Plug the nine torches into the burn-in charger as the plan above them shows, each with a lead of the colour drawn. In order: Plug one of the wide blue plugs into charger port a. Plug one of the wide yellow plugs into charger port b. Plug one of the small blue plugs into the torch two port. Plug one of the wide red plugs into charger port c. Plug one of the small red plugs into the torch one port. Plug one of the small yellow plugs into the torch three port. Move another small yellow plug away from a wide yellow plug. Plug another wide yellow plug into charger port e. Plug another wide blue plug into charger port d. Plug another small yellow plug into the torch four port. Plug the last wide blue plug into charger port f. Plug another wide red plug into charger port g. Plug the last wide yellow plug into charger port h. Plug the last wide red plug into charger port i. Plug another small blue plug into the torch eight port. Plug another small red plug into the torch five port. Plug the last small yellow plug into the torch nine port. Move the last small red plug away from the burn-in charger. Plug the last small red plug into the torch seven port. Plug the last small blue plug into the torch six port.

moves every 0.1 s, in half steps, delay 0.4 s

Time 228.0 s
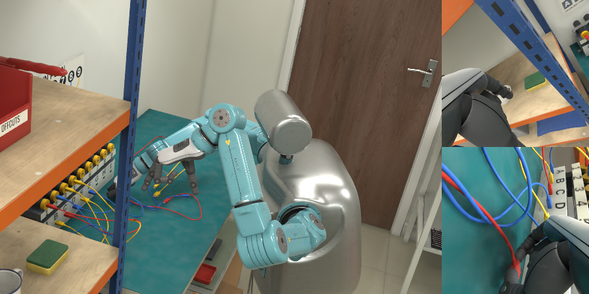C528 R448789693455583534439500420004t518533607i518559608m506545564e533732746 L496684543500600500600500507072t515512623i516395624m506456574e549690506

R513460488507466509500t501509495
R511460489506464511500
R508462490504468510500
R501468492503476508500
R491472494500486504500
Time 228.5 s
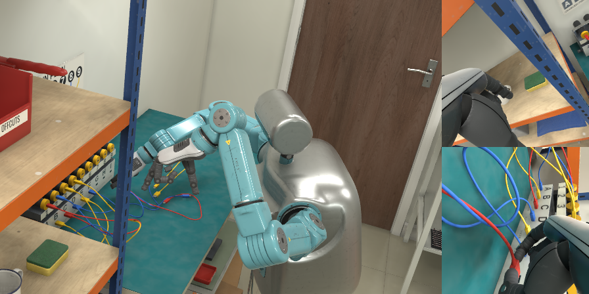C528 R449779691449581530449500414005t518533607i519559608m506546562e535727748 L496684543500600500600500507072t515512623i516395624m506456574e549690506

R478482500499494502500
R467492506
R467502508
R474504507
R487504506
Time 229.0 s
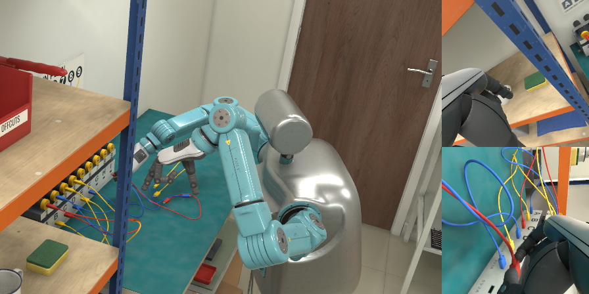C528 R450769688437575519472501404005t518533607i518559608m506546562e538723750 L496684543500600500600500507072t515512623i516395624m506456574e549690506

hold
hold
hold
hold
hold
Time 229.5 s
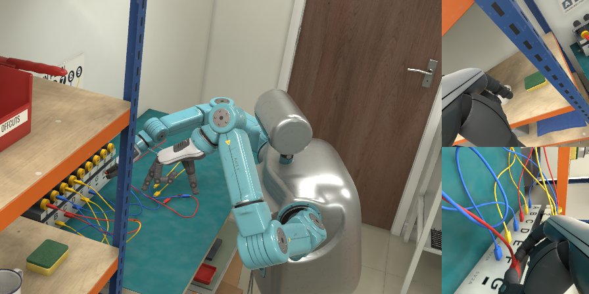C528 R443769690436575518472500404005t518533607i518559608m506546562e535723748 L496684543500600500600500507072t515512623i516395624m506456574e549690506

hold
R499500502
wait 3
R500508500
R500518500
R501530498502498501500
R501538498
R500542500502498501500
R498542499501498503500
R494536500501498503500
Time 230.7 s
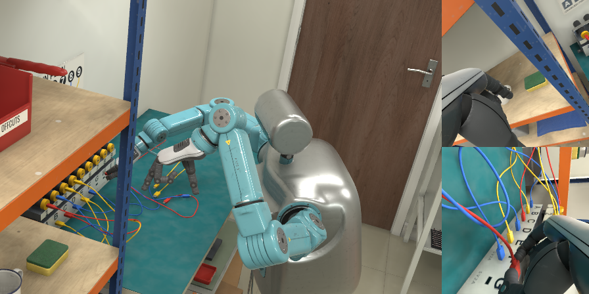C528 R443770690437575518472500404005t518533607i518559608m506546562e535724748 L496684543500600500600500507072t515512623i516395624m506456574e549690506

R490526504
R483516506
R478508506502500501500e485496490
R481502505
R485500505
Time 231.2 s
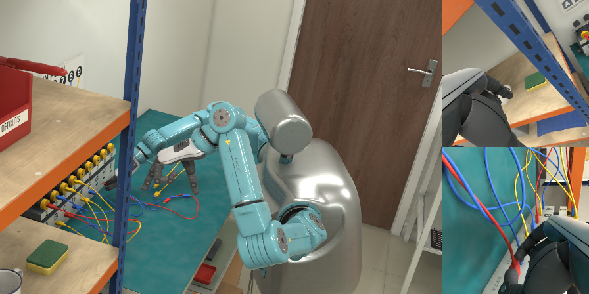C528 R442781690435574518474501403005t518533607i518559608m506546562e534728747 L496684543500600500600500507072t515512623i516395624m506456574e549690506

hold
R497500501
hold
hold
Rt499509496m500500501
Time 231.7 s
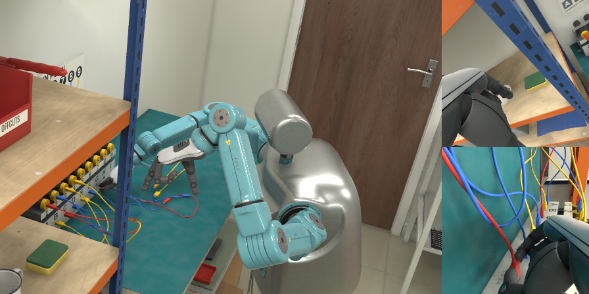C528 R438783691435573519474502403005t518533607i518559608m506546562e531727745 L496684543500600500600500507072t515512623i516395624m506456574e549690506

hold
hold
R498500499505500498500t500510494i502488493
R498500499510500496500t501513493i503486492
R497500501510500497500t501515492i503485490
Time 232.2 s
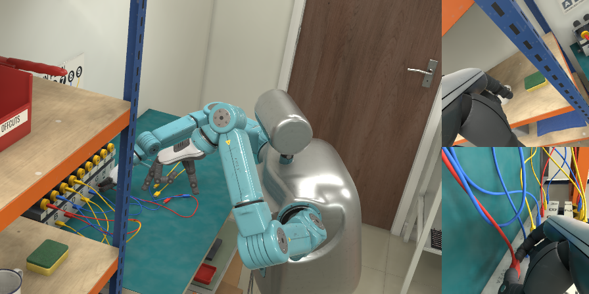C528 R437783691435573519474502403005t518533606i518559608m506546562e531728745 L496684543500600500600500507072t515512623i516395624m506456574e549690506

R497500501t501517491i504483489
Rt501519489i504481487
hold
R496500500
R495500502
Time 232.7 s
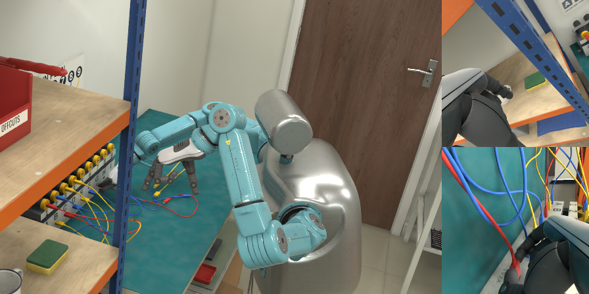C528 R437783692436573523474507404005t518533607i518559608m506546563e529727744 L496684543500600500600500507072t515512623i516395624m506456574e549690506

R492502503
R490502503
R490502504
R489500506
hold
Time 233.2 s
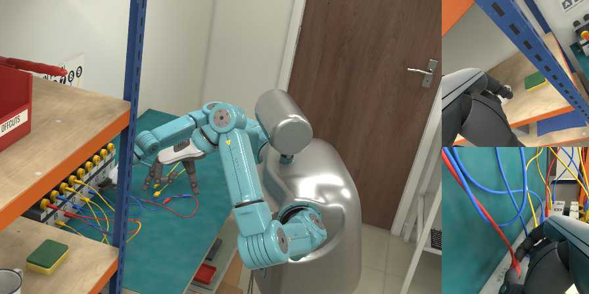C528 R437783692436573523474508404005t518533606i519559608m506546563e529727744 L496684543500600500600500507072t515512623i516395624m506456574e549690506

hold
hold
hold
R491502507495502502500
R489502506490504503500
